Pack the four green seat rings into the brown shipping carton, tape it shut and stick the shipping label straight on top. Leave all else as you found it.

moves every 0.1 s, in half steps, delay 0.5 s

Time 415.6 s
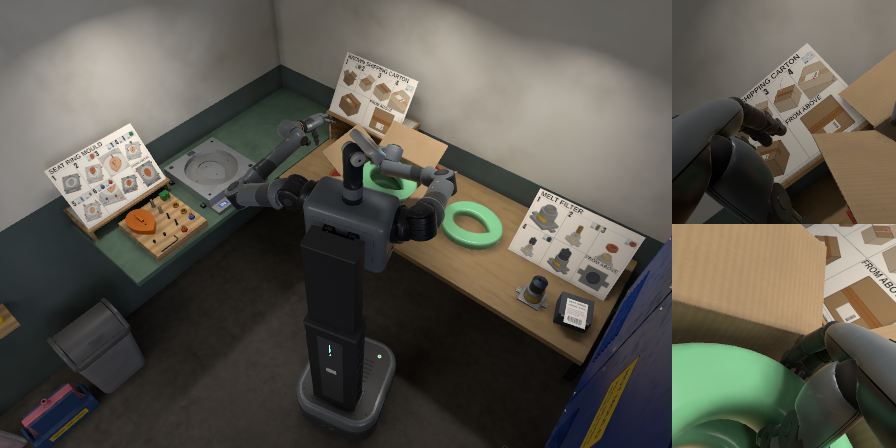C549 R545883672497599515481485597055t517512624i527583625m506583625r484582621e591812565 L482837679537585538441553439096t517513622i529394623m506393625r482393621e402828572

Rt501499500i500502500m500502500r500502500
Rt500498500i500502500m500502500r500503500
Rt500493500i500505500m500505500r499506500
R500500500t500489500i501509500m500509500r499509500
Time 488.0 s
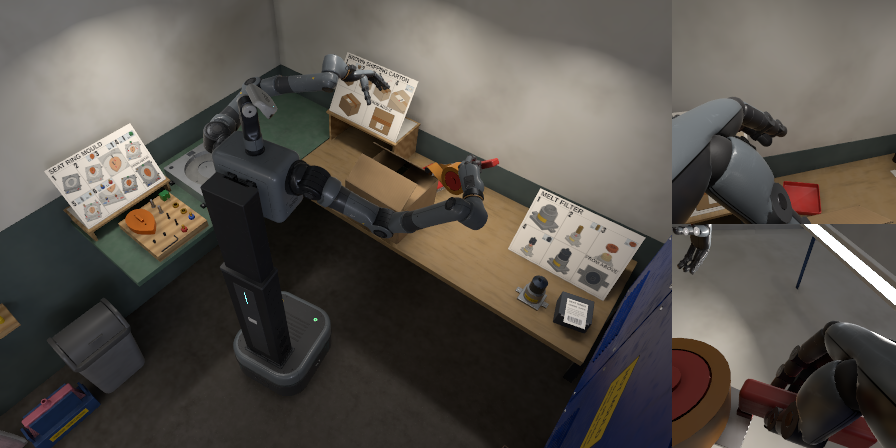C549 R611778551548534581464424554016t517529623i525561625m506562624r486543556e537828535 L537778659553578467438508422096t517513622i529395624m506393624r482393621e413779674

hold
hold
hold
hold
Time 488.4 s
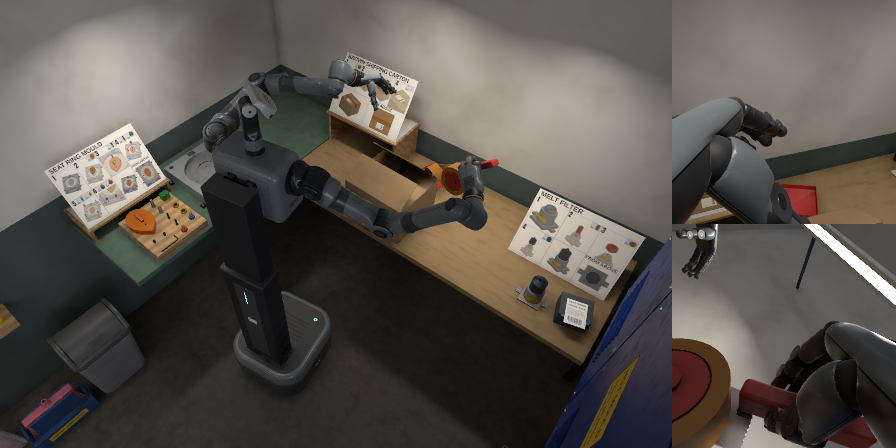C549 R611778551548534581464424553016t517529623i525561625m506562624r486543556e537829535 L543777652552580471439511422096t517513622i529395624m506393624r482393621e418773670

Lt500502499i500496498m500499500
Lt500509496i501489495m500493497r500497498
Lt500517491i502482490m500487492r499492495
Lt500520488i503477484m500480486r498483489
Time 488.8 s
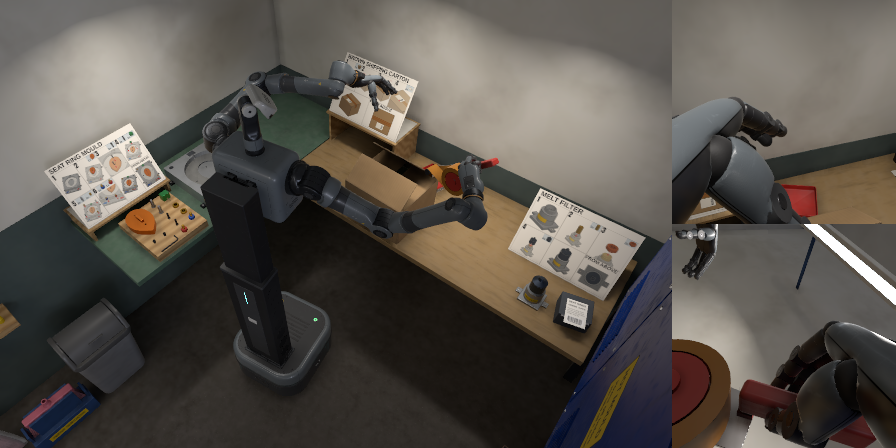C549 R610778551548534581464424553016t516529624i525561625m506562625r486543556e537829535 L543777651552580471439511422096t517513622i529395624m506393624r482393621e419772670

Lt500516488m500486489r498482488
Li501490490m500491493
Lt500504495i501495494m500494495r499493494
Lr499495495
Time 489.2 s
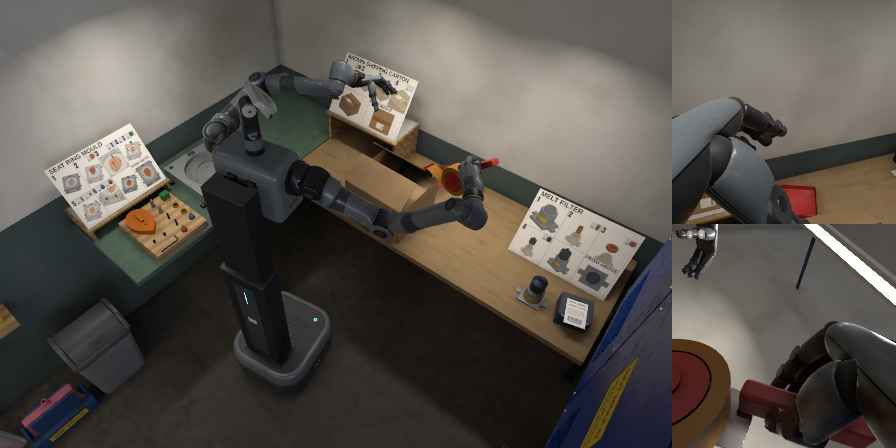C549 R611778551548534581464424553016t516529624i525561624m506562625r486543556e537829535 L543777651552580471439511422096t517513622i529395624m506392624r482393621e419772670

Li500499499
R498500500 L498502500
R498508500e500510500 L498510500e500510500
R496520500e500522500 L498522500e500522500
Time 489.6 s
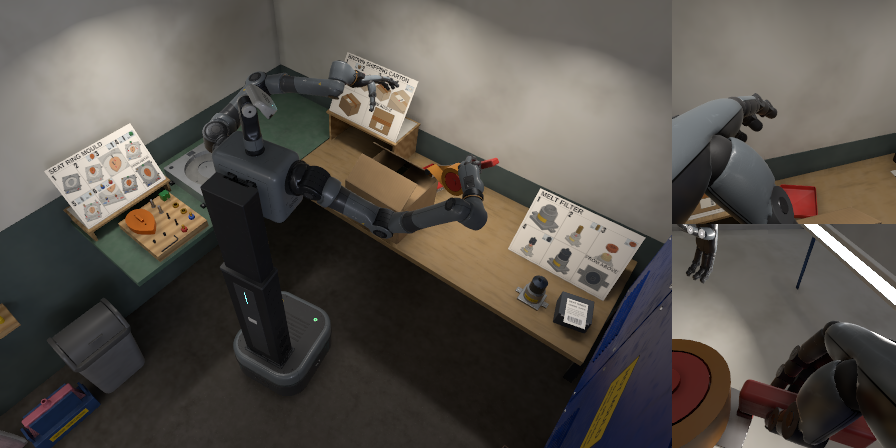C549 R611778551548534581464424553016t516529624i525561624m506562625r486543556e537829535 L543777651552580471439511422096t517536608i532372609m506373611r480374609e419772670

R498530500e500532500 L498532500e500532500
R498536500e500538500 L498538500e500538500
R498544500e500544500 L498546500e500544500
R498546500e500546502 L498548500e500546500
